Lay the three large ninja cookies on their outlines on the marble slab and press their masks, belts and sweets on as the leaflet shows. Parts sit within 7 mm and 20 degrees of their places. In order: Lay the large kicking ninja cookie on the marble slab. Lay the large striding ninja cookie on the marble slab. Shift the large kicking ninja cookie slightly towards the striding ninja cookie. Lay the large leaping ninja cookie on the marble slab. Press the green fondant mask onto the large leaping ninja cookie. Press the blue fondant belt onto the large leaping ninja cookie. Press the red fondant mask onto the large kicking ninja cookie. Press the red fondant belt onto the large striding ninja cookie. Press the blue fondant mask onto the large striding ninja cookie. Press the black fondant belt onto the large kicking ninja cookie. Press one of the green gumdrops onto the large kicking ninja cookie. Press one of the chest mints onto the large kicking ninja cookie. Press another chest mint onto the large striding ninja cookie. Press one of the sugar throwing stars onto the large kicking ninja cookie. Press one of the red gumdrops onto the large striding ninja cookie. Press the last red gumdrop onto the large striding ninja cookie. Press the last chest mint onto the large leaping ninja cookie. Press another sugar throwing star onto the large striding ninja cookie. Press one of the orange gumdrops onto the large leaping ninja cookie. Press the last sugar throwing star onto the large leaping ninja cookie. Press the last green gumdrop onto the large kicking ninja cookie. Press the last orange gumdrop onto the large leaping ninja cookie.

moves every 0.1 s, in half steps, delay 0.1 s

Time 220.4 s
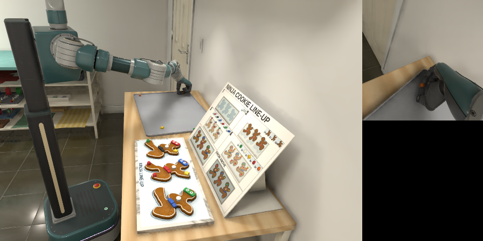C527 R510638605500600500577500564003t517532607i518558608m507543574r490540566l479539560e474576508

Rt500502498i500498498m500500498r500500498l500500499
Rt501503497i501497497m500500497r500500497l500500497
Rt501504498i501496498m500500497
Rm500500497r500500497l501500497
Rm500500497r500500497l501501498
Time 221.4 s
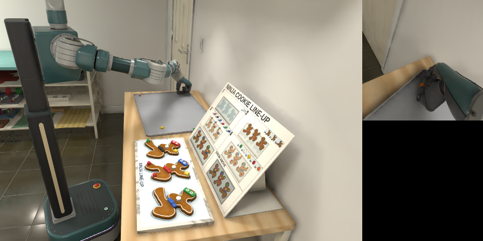C527 R510637604500600500577500564001t518534606i519557608m507543567r490540560l479540554e474575507

R493464457500510500500
R493468433500516500500m500501499r500501499l500501499
R491472414500520500500e517484428
R490476401498522501500
R488480393498524501500r499501499
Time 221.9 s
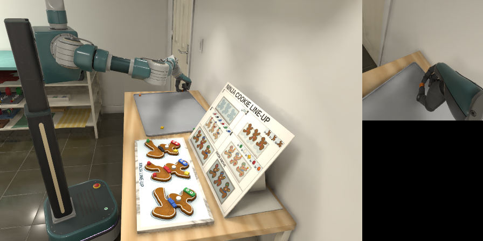C527 R509629591500600501583499555002t518534606i519557608m507544565r490541558l478541552e477572494

R488486389498524501500
R490488388498526501500
R488490389498526501500e492490411
R488492389498526501500e487486411
R487492387498524501500e481486407
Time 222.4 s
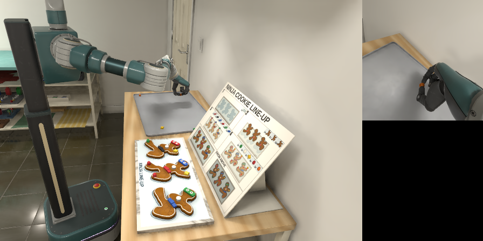C527 R507625563500600500594499535002t518534606i519557608m507544564r490542557l478541552e477569470

R489492386498524501500e475488408
R489494386498526501500e470488412
R488494389498526501500e466488417
R488496389498526501500e460484415
R490494388500526500500
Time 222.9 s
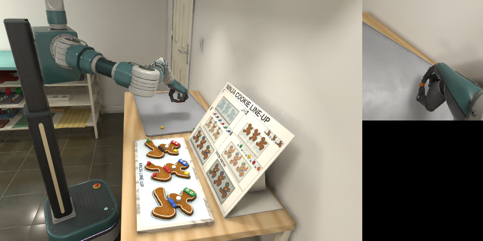C527 R504623533500600500599500513002t518534606i519557608m507544564r490542557l478541552e470566447

R490496388500526500500
R488494389498526501500
R488496389498526501500
R488496389498524501500
R488498389498524501500
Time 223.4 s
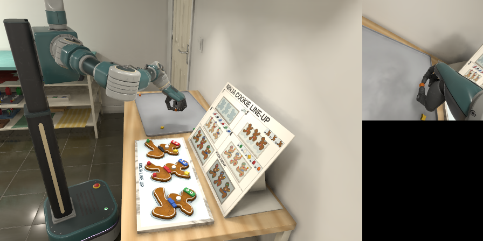C527 R502622504500600500599500490002t518534606i519557608m507544564r490542557l478541552e457561426

R488498389500526500500
R488498389500526500500
R488496389498526501500
R489498391498526501500
R489498391500526500500
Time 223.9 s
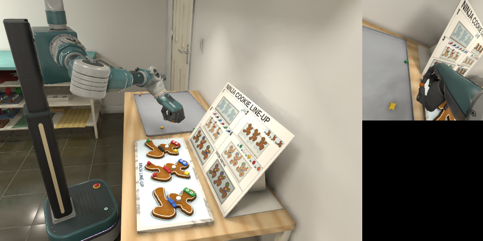C527 R499622474500600500595500468002t518534606i519557608m507544564r490542557l478541552e438553411

R490500388500526500500e422476465
R489500386497526499500
R488500389497526499500
R489502391500524500500
R489502391500524500500
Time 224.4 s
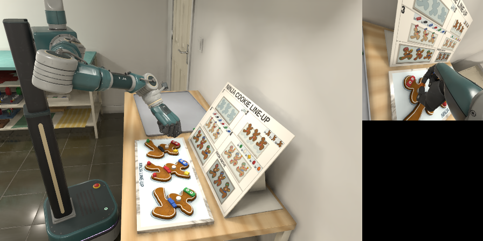C527 R496622445500600500585500447002t518534606i519557608m507544564r490542557l478541552e419547403

R490502388500526500500
R491504390499526498500e457492493
R491506390499526498500e464498494
R491508394498524501500
R490510399498524501500
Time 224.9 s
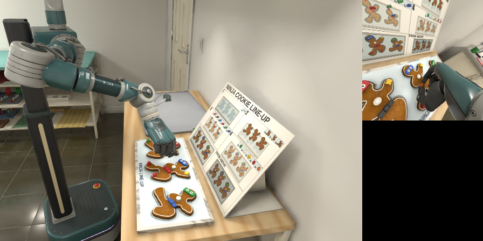C527 R494624416500600500571500429002t518534606i519557608m507544564r490542557l478541552e406543401

R490512408500522500500
R493512417499520498500
R494516430499516498500
R494522443498514501500
R496526462498510501500
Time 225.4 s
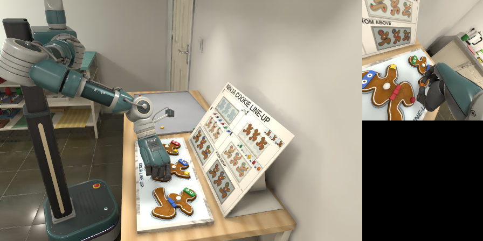C527 R492627392500600500556500417002t518534606i519557608m507544564r490542557l478541552e403542400

R499528478
R500524491
R499516498
R498508501500502500500
hold
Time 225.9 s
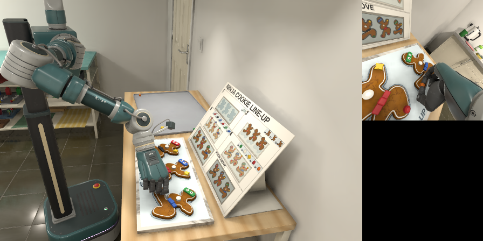C527 R491634386500600500553500415002t518534606i519557608m507544564r490542557l478541552e406543400

hold
R499500503t500501500i500497499
Rt501500500i500500501
R499498503t500499500i500501500
R499494503t500498500i500502500
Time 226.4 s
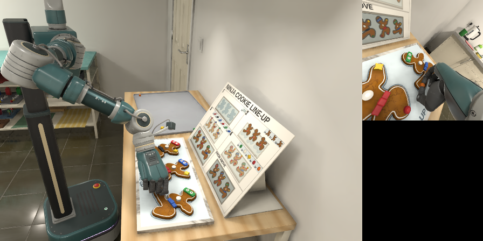C527 R491634386500600500552500415002t518534606i519557608m507544564r490542557l478541552e406543400

R499484503t500497501i500503500
R498472505500498500500t500496501i500503500e488500499
R497458517500496500500t499494501i499508500m500499504r500499502l500499502e479496498
R497452532500492500500t500496500m500500506r501497503l501498503
R496454557500486500500t500498499m500500506r500499506l501497503
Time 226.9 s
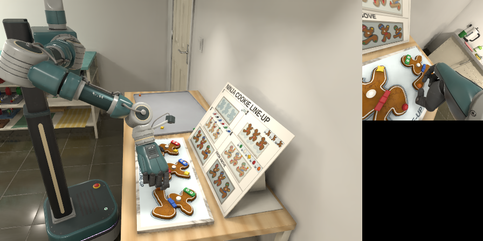C527 R491627388500600500554500416011t518528607i518564608m507544566r490541558l478541553e403542400

R495462579500480500500t500500499m500500505l501498503
R494470597500476500500m500500504l500500502
R492478607500474500500r500500502l500500502
R493486613500472500500r500500502e506504499
R493492613500472500500l501500502e518510501
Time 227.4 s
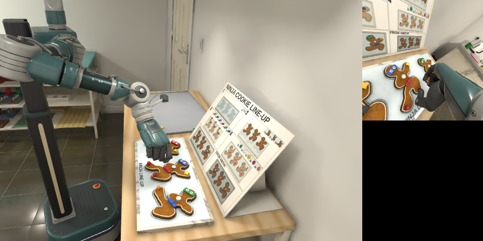C527 R490619410500600500569500427013t518527606i518567608m507544574r490540564l478538557e399539401

R493494613501472502500r500500502e524510500
R493496613501472502500e531510501
R493498613502470499500l500501501
R493500613502470499500
R491502614500472500500
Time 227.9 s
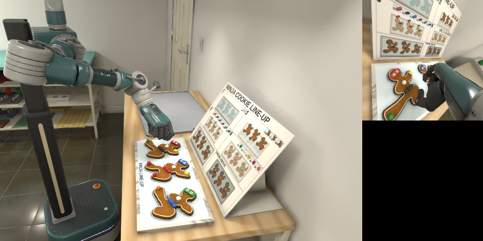C527 R488618439500600500585500448014t518527606i518567608m507544574r490540566l479539559e406542401

R491506614501472502500
R491508614501472502500
R492510612500472500500
R491514610500472500500
R491518605500474500500
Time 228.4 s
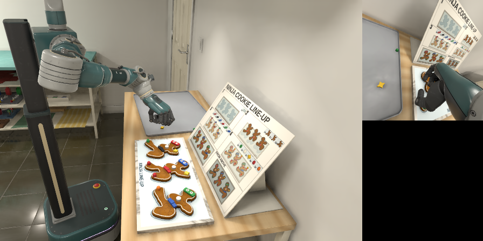C527 R487620469500600499596500470014t518527606i518567608m507544574r490540566l479539560e424547404

R491524595500476500500
R493530580502480499500
R496536557502486499500
R494540536500490500500
R495536518
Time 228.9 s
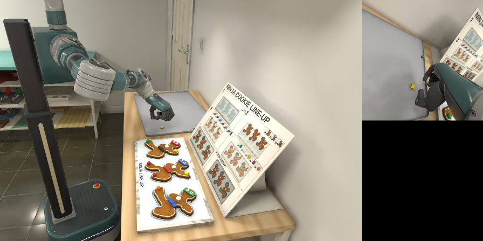C527 R486628489500600500599500488014t518527606i518567608m507544574r490540566l479539560e442556413

R496528506
R498514501
hold
hold
R500508500
R504516500500498500500
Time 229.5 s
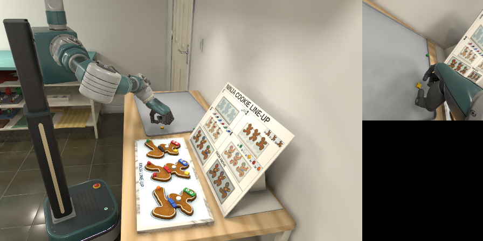C527 R486633490500600500599500489014t518527606i518567608m507544574r490540566l479539560e445558416

R504522500
R504520500
R500516500
R498512501
hold
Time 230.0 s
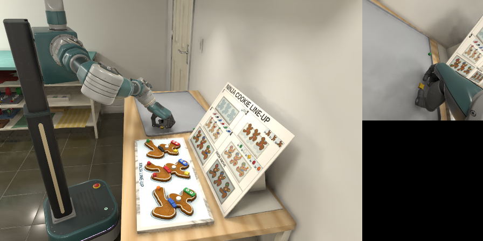C527 R487637490500600500600500490014t518527606i518567608m507544574r490540566l479539560e446559416

hold
hold
Rt500505500i500495500
hold
Ri500495500
Rt500502500i501495500
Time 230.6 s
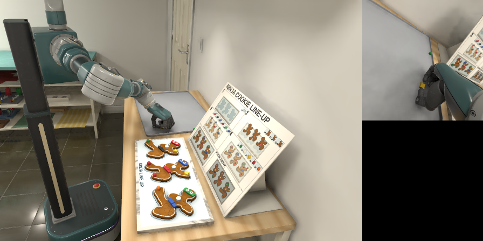C527 R487638490500600500600500490009t518530606i518564608m507544574r490540566l479539560e446560417

Ri501495500
Rt500501500i501495500
Rt500503500i500495500
Rt500502500i500497500
Rt500501499i500498499r500500499
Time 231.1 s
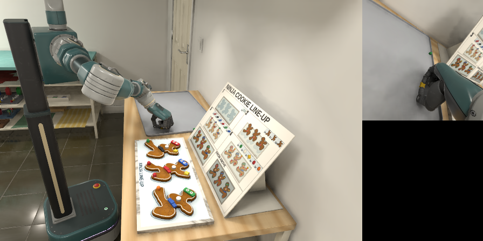C527 R487638490500600500600500490003t517533607i519557608m507544574r490540566l479539560e446560417

Rt501503497i501497497m500500497r500500497l500500497
Rl501500497
Rt500504499i501495498m500500497r500500497
Rm500500497r500500497l501501498
Rm500500497l500500498
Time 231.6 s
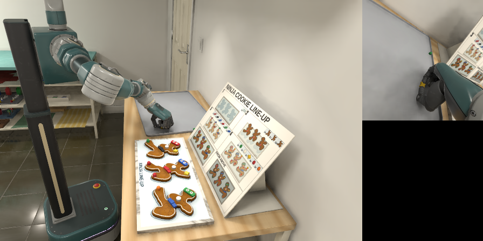C527 R487638490500600500600500490002t518534606i519558608m507544571r490540563l479539557e446560417

R498500501t500504498m500500497r500500497l500500498
R498492501m500500497r500500497l500500498
R497480499
R501468488500504500500i501495497m500500497r500501498l500501498
R504458471500514500500
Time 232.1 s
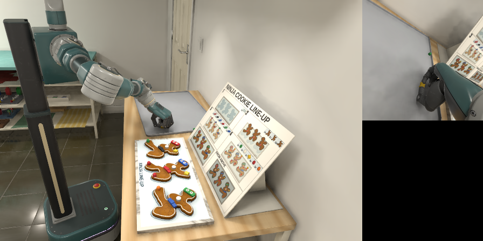C527 R487637490500600500600500490002t518533606i519557609m507544566r490540559l479540554e446559416

R508458450500524500500
R514462430500536500500r500501499l500501499
R520470409500544500500
R523476397500550500500e452478474
R523480392499554498500e453484475
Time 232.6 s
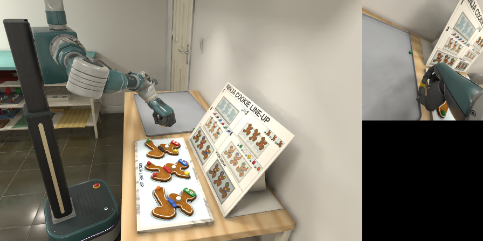C527 R490627475500600500594500466002t518534606i519557609m507544564r490542558l478541552e437553410

R523484392499554498500
R524488390498554501500
R524488390498554501500
R524490390498554501500
R524492390497554499500
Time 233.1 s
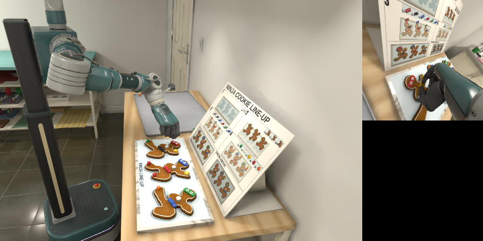C527 R497624447500600500568501426002t518534606i519557608m507544564r490542558l478541552e427549406

R525494392499554498500
R525494392500556500500
R524496390500556500500
R524498390498554501500e516512506
R525500392497554499500e524518509
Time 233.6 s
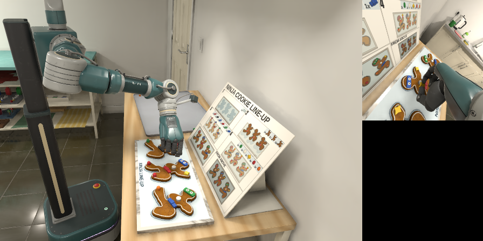C527 R503622417500600501524501403002t518534606i519557608m507544564r490542558l478541552e426548405

R525502392497554499500
R525502392497554499500
R522506395498552501500
R522510404500548500500
R521514411497544499500
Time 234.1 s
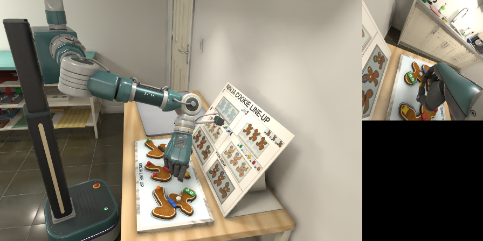C527 R510623389499600501476500403002t518534606i519557608m507544564r490542558l478541552e435552409

R516516424497538499500
R513522439497530499500
R508528455497522499500
R503532472497514499500
R500528487
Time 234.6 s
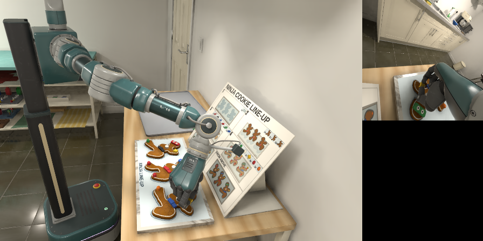C527 R514629370500600501447500415002t518534606i519557608m507544564r490542558l478541552e451560420

R497522497
R495512503500500500500
R495504504
R495502504500500500500
hold
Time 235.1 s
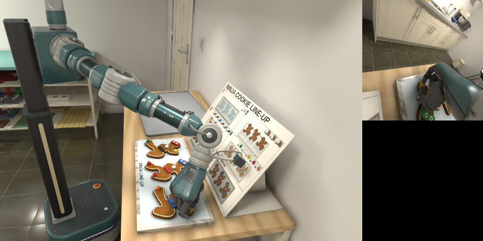C527 R515634368500600500444500417002t518533606i519557608m507544564r490542558l478541552e455564425

hold
Rt500502500i500497499
R497500503t500500501i500499500
R497498503t500499500i500501500
R495494504t500498500i500502500
R494484505t500497501i500503500
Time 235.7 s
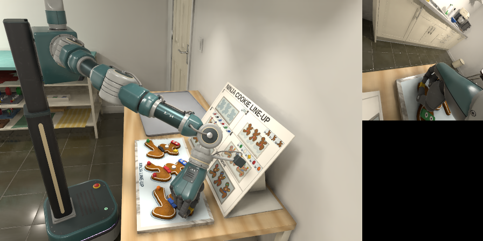C527 R515634367500600500444500417003t518533607i519558608m507544564r490542558l478541552e455564425

R490470507500498500500t500497500i500503500
R480458518500492500500t500494500i499508500m500499504r500500502l500499501
R468454530500484500500t500496500m500500506r500500504l500500503
R453458546501476502500t500498500m500499507r500499504l501498505
R445466558503468503500m499500506r500500502l500499503
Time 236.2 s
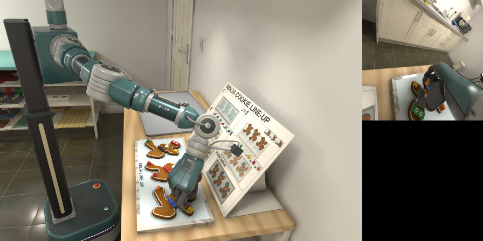C527 R512627371500600500449499414013t518527607i518565608m507543568r490542559l478541553e446558416

R439474572503460503500r500500502e410468449
R431480585503454505500r500500502l500500502
R431484594503448505500
R435486598503446505500m500500501r500500502
R444488603503442505500r500500502l500500502
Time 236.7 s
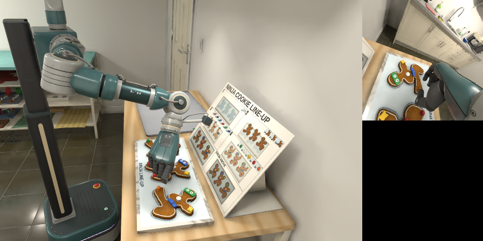C527 R497620390497600500483499401013t518527607i518567608m506543573r490541563l478540557e422548404

R450492607501440506500
R461494611501438506500r500499501
R470496611501438506500r500499501l501499501e480494496
R482496610499436507500e497502499
R491498610498438505500
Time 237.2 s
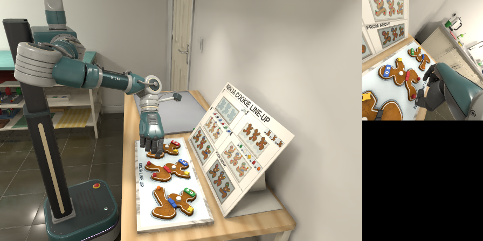C527 R485618417493600497536499407013t518527607i518567608m506543574r490540566l478539560e411543401

R502500609498438505500
R513502609498438505500
R525502605498438505500
R535504605497438503500
R543506603496438502500
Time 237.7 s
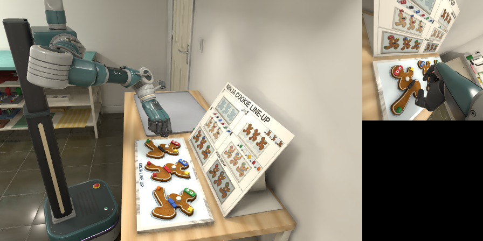C527 R487618444492599489580500440013t518527607i518567608m506543574r490540566l479539560e420545403

R552506604496438502500
R561508598498440501500
R567510592498444501500
R571514586497446499500
R575516582497450499500
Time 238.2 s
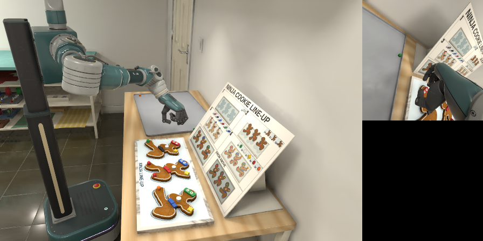C527 R502620470498598483600501490013t518527607i518567608m506543574r490540566l479539560e437552410

R573520572497456499500
R565522560498462496500
R551528544498470496500
R537534532499478498500
R521534517500488500500
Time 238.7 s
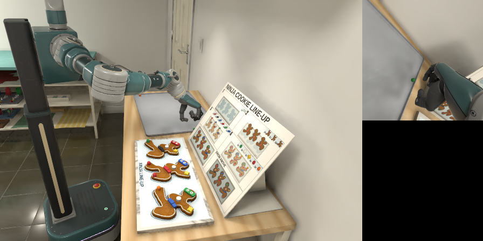C527 R520625487505598480596501528013t518527607i518567608m506543574r490540566l479539560e451560420

R508528507
R500518500501500497500
hold
R497500499
hold
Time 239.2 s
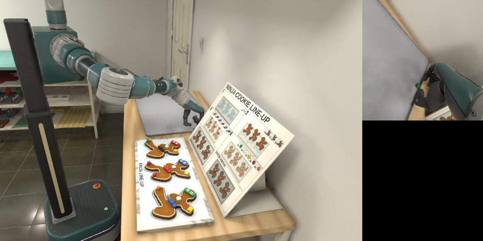C527 R524632489507598480594500533013t518527607i518567608m506543574r490540566l479539560e453562423

hold
R501504502
R503514501
R503520501
R503522501e508500507
R501518502
